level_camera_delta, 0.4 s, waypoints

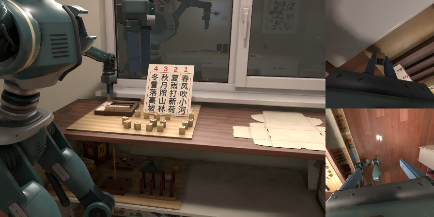R -46 86 643, 0 100 0, -12 0 -99, 110. L -301 423 1692, -1 100 0, 54 0 -84, 23. Base. Camera 478, 0 28 96, 100 0 0

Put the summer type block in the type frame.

R500500500 L505453471500450500477 B500500500
